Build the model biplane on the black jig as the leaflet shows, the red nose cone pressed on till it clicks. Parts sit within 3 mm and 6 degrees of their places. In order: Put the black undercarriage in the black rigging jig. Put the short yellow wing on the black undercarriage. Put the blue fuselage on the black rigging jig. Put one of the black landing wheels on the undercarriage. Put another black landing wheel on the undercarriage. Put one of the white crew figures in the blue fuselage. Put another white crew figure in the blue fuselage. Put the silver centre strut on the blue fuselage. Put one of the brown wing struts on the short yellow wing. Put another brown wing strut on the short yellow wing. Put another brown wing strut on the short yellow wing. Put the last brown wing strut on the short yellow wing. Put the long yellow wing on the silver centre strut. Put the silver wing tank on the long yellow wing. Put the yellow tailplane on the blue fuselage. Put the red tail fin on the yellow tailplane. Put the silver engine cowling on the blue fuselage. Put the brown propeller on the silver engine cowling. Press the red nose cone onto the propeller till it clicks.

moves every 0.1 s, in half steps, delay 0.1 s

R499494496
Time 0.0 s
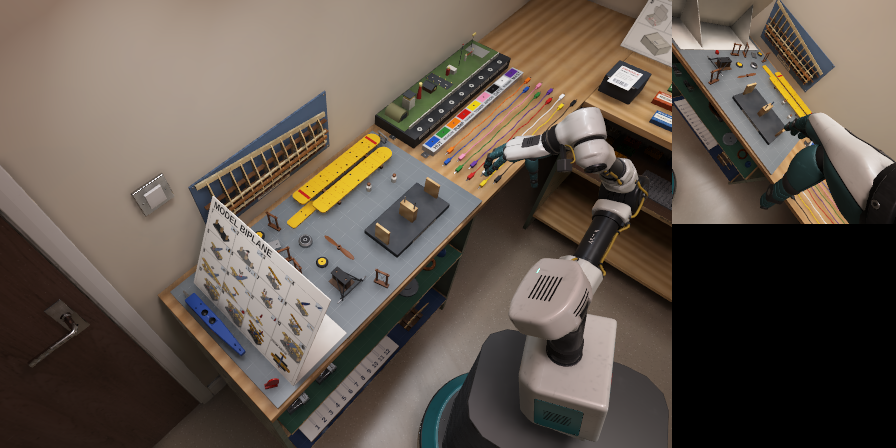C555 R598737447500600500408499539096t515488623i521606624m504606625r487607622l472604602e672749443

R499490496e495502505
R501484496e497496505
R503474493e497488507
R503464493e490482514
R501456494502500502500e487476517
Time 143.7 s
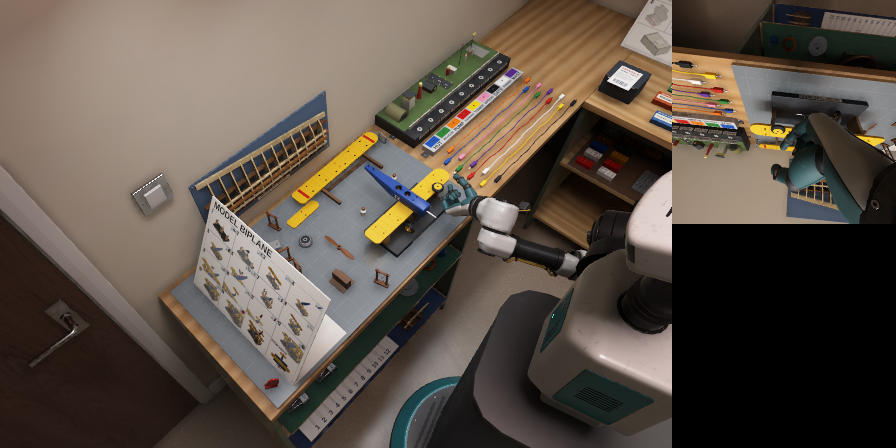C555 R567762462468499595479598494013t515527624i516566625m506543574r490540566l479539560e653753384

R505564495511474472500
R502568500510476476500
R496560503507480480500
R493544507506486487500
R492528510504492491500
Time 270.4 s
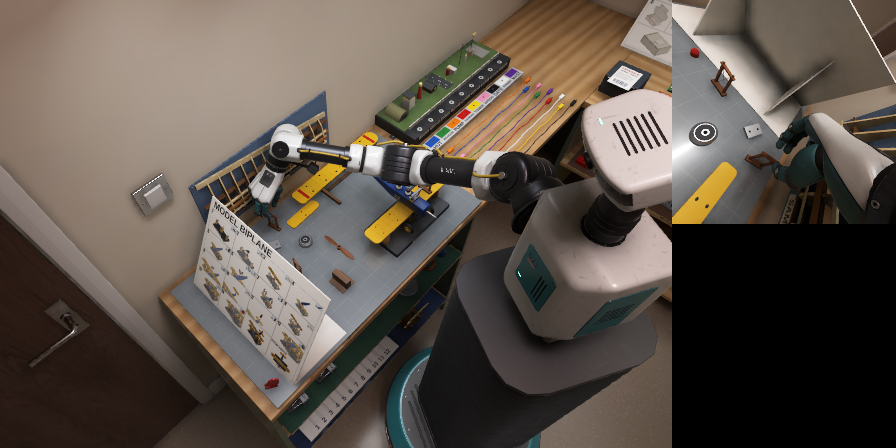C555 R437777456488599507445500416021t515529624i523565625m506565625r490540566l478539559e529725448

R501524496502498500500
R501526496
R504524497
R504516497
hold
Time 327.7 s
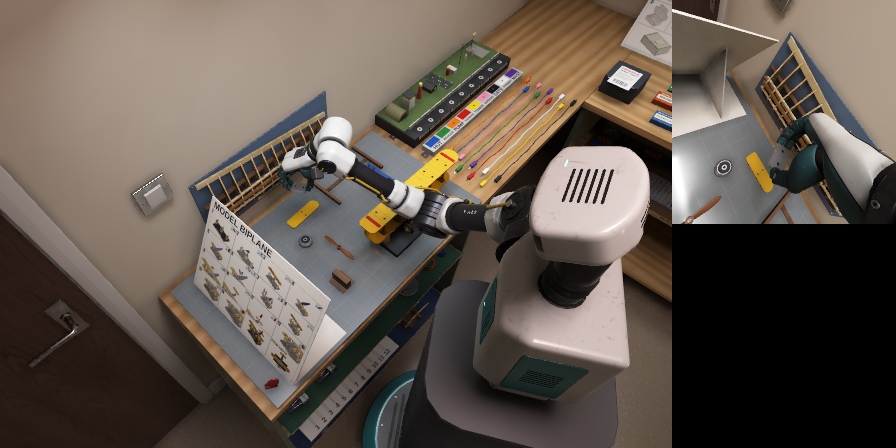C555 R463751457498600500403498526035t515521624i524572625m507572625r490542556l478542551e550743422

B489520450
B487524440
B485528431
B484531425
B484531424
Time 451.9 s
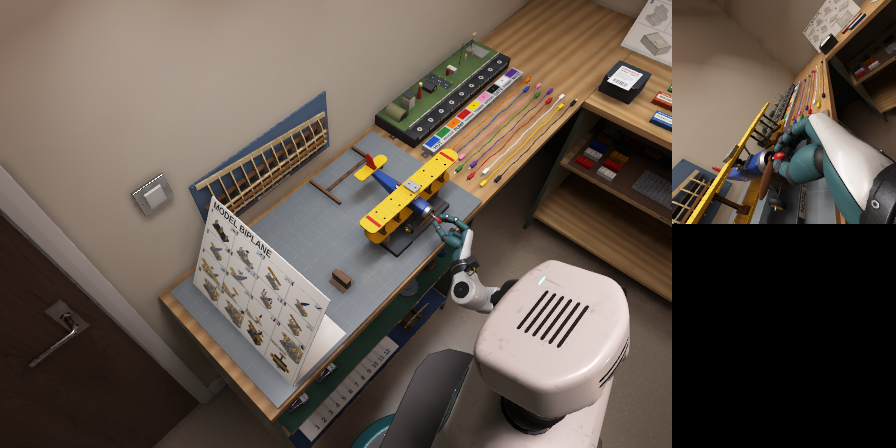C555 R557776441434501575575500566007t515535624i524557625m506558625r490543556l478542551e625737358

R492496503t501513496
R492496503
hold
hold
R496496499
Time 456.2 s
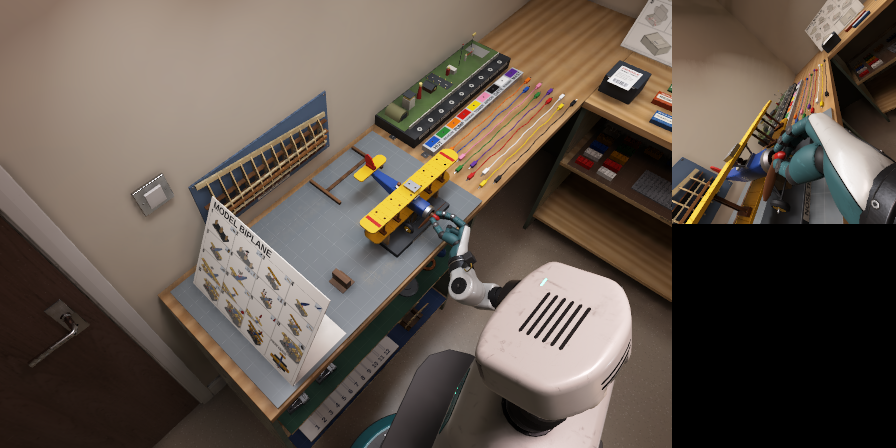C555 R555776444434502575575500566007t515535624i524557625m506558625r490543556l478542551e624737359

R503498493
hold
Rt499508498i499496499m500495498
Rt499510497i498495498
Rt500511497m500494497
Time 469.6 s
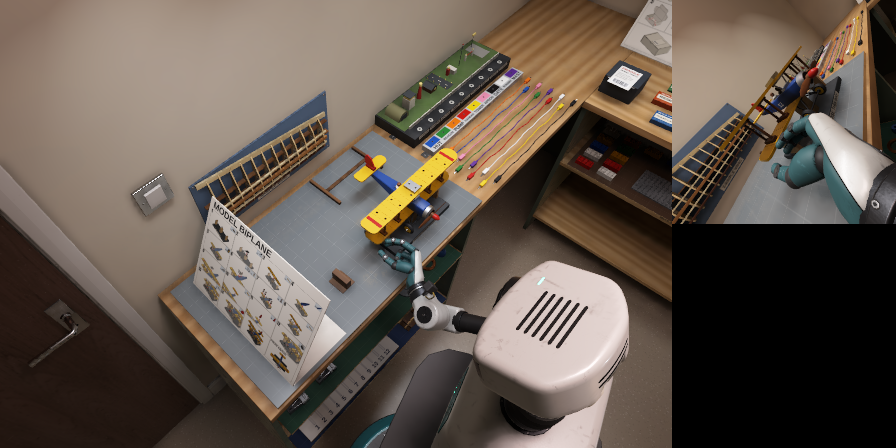C555 R519783425416499555555499584025t515527625i524567626m506566626r490541566l479539559e607754345

R526494475i500512500
R544492463i500503500m500504500
R568486459
R584478460i500498500
R595472462t500499500
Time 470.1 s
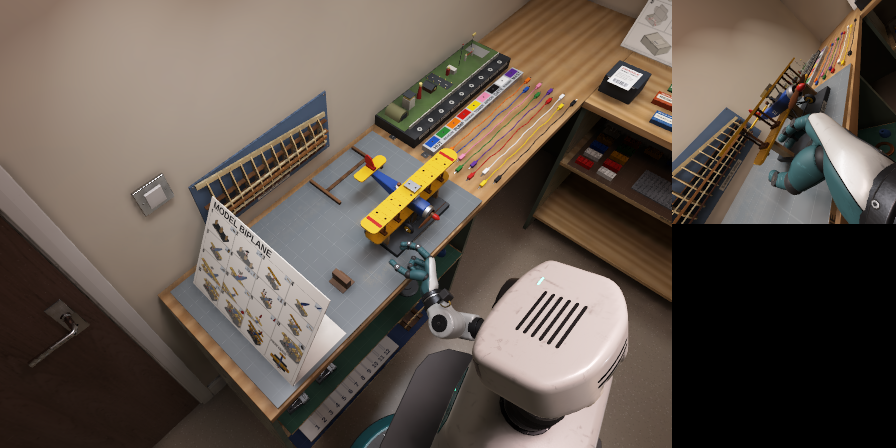C555 R532781417416499555555499584045t515517625i524577625m506577625r490541566l479539559e620747342

R595472464
R578474471
R557480479
R528488489
hold
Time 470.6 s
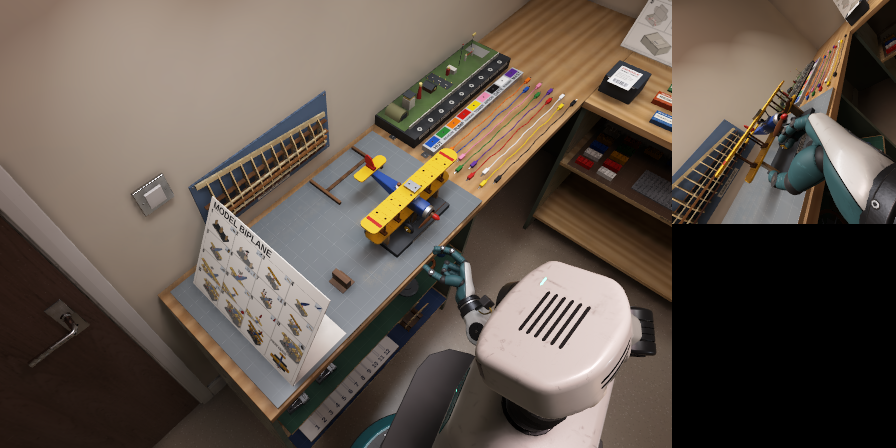C555 R550776411416499554554499584045t515517625i524577625m506577626r490541566l479539559e633733343

hold
hold
hold
hold
hold
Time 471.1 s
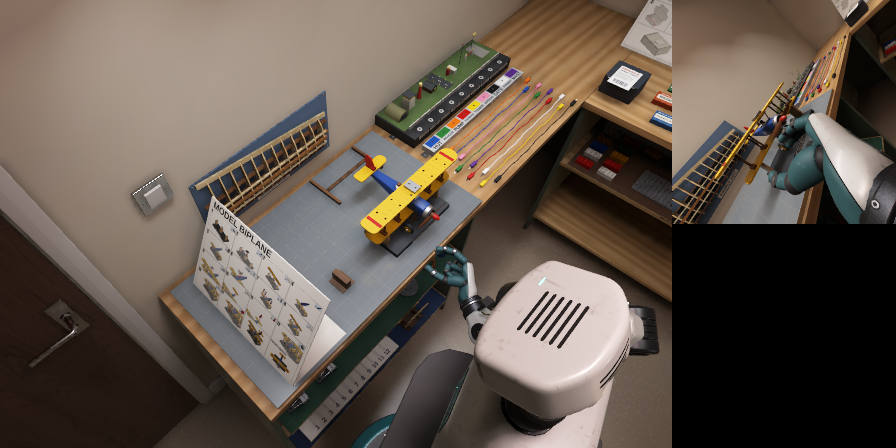C555 R550776411416499555555499584045t515517625i524577625m506577626r490541566l479539559e633733343

hold
hold
hold
hold
hold
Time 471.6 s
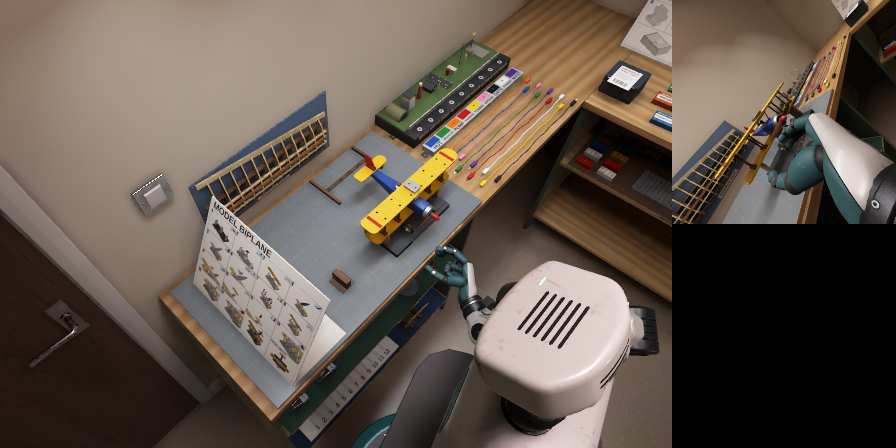C555 R550776411416499555555499584045t515517625i524577625m506577626r490541566l479539559e633733343

done
